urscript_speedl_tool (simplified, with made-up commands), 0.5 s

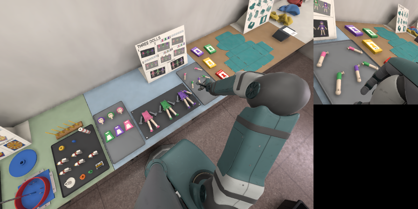R 323 712 455, -23 96 15, 57 0 82, 8, tips 15 30 124, 15 63 125, 7 43 74. Base. Head 53 66. Camera 1601, 0 91 41, 100 0 0

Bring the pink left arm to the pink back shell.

speedl(in_tool([0.000, 0.000, 0.000, 0.00, 0.00, 0.00]), a=5)
rq_move(233)
set_thumb([0.000, 0.000, 0.000])
set_index([0.000, 0.000, 0.000])
set_middle([0.000, 0.000, 0.000])
set_base([0.084, 0.002, 0.069])
set_head([0.00, 0.00])
